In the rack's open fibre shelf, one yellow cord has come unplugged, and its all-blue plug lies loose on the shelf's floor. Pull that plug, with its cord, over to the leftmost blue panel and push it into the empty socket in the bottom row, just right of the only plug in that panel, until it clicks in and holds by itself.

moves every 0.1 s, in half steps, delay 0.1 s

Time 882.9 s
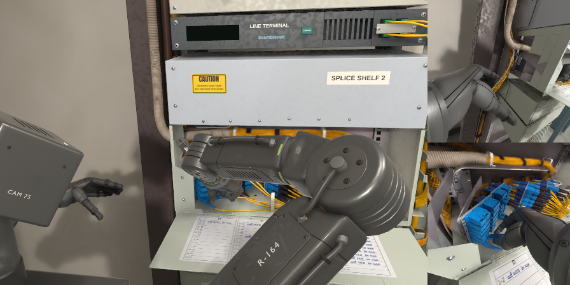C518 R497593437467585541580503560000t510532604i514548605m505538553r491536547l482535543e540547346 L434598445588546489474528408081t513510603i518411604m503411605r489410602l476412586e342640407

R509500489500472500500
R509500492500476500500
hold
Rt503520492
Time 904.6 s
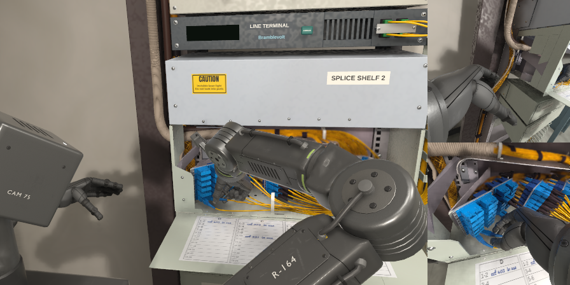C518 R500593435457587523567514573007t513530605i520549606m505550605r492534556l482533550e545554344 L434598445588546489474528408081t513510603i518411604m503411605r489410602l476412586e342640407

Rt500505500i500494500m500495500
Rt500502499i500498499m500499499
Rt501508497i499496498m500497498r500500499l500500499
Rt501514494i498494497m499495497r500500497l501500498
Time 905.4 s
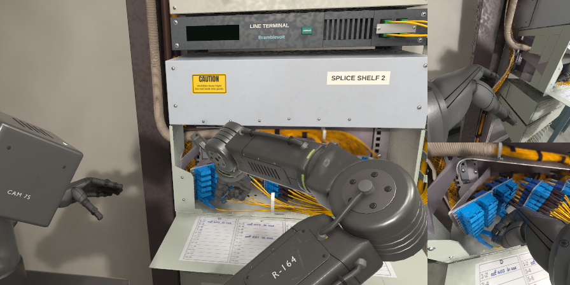C518 R500593435457587523567514573000t513534604i520546606m505547605r492533553l483533547e545554344 L434598445588546489474528408081t513510603i518411604m503411605r489410602l476412586e342640407

R497500497500506503500m500495497r500500498l500500498
R496502495497514508500r500500498l500500498
R495504494495524515500i498494497r500500498
R493504492493528519500
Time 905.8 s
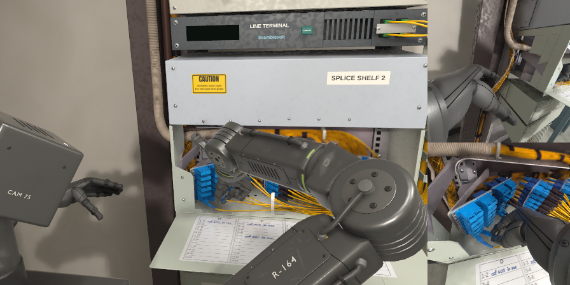C518 R500593435456587524570516570000t513533605i521546606m505547605r492533551l482533545e545553344 L435598445588546489474528408081t513510603i518411604m503411605r489410602l476412586e342640407

R492506491492530521500t501512495m500494497r500501498l500501498
R492506491492530521500t501510496m500495498
R491506492492530518500t501512496m499494498r500501498
R490506495493526517500t502513495i498493498m499494497l500501499
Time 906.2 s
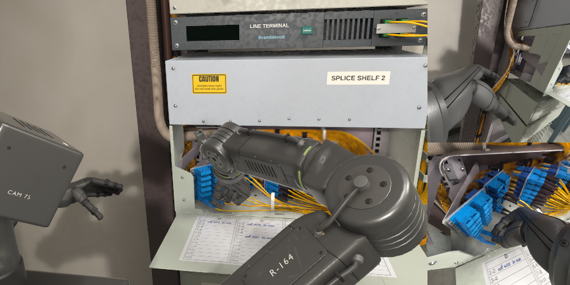C518 R499594434451582528578527556001t512533604i520546605m506547605r492534549l482534544e544552345 L435598445588546489474528408081t513510603i518411604m503411605r489410602l476412586e342640407

R490504498495520512500t502515494i498493497m499493496r500501499
R493504498
Rm500492496l500501500
Rr499501499
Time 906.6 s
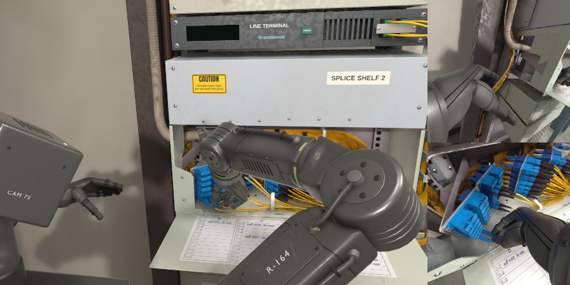C518 R498595434449580532582534547000t512534604i519546605m505547605r492535548l482535543e543551345 L435598445588546489474528408081t513510603i518411604m503411605r489410602l476412586e342640407

hold
hold
R494500502t504520491i498490496m498489495
R493500504t504522490i498489496m498488494
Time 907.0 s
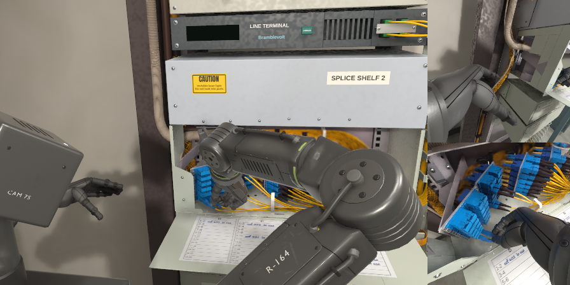C518 R498595434449580532582534546000t512534604i519546605m505547605r491536547l482535543e543551345 L435598445588546489474528408081t513510603i518411604m503411605r489410602l476412586e342640407

R491500505r500501500
R491500508
R491500508i498489495
R489502509
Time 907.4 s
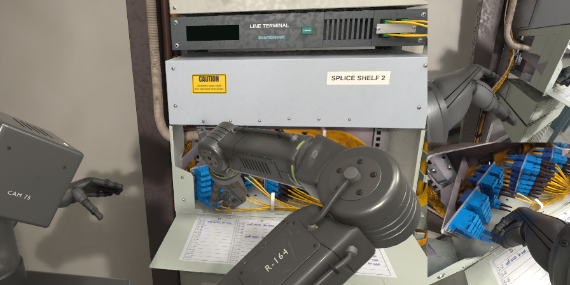C518 R498595435449580532582534546000t511534604i520545605m503546605r491536547l482535543e542550346 L435598445588546489474528408081t513510603i518411604m503411605r489410602l476412586e342640407

R490502506t505522489
hold
hold
R488500508
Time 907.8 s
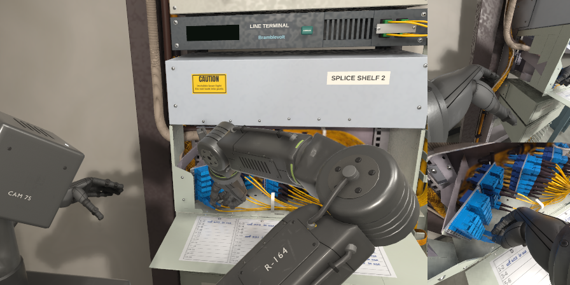C518 R498595435449580532582534546000t512534604i520545605m503546605r491536547l482535543e542550346 L435598445588546489474528408081t513510603i518411604m503411605r489410602l476412586e342640407

R487500509
R485502510
R484502512
R483502514 L496500501
R482502516
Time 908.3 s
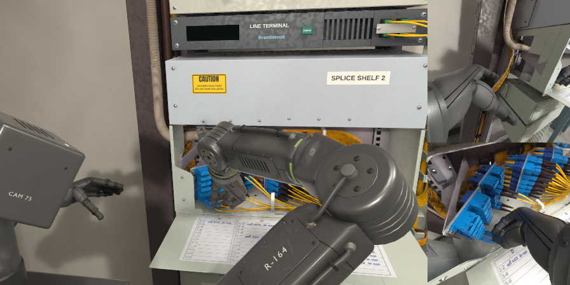C518 R497595435449580532582534546000t511534604i520545605m503546605r491536547l482535543e541549347 L435598445588546489474529408081t513510603i518411604m503411605r489410602l476412586e342640407

R483502514
hold
hold
hold
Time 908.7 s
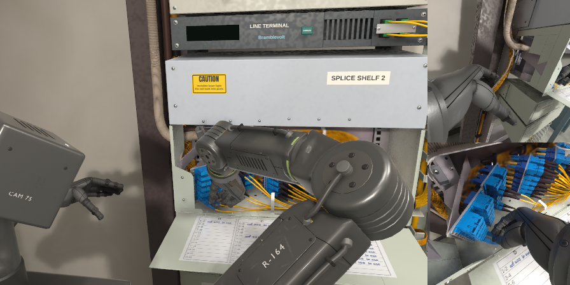C518 R497595436449580532582534546000t511535604i520545605m503546605r491536547l482535543e540549348 L435598445588546489474529408081t513510603i518411604m503411605r489410602l476412586e342640407

R491500505
R496500501e510510499
R499500496
R503500492
hold
Rt503522490m501490494
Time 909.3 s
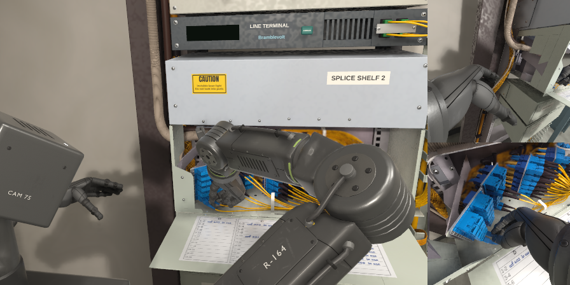C518 R497595436448580532582534546000t512534604i521545605m503546605r491536547l482535543e542550347 L434598445588546489474528408081t513510603i518411604m503411605r489410602l476412586e342640407

R500498494 L499498496
R502498493 L500498497
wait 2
R500498497500500500500
R499498498
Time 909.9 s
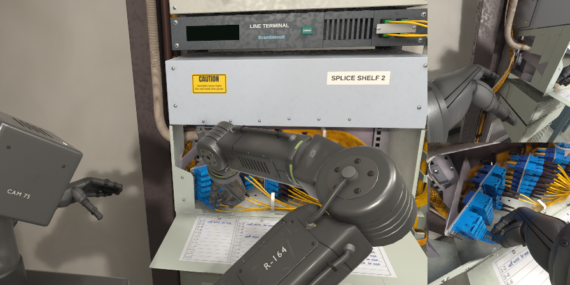C518 R497595436448579532582534546000t513535604i521545605m504546605r491536547l482535543e542551347 L434598445588546489474528408081t513510603i518411604m503411605r489410602l476412586e342640407

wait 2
Rt501513495i497493498m501493497
R500498497t500502499i500499499m500499499
Rt500499500i500501500m500501500
Rt500499500i501501500
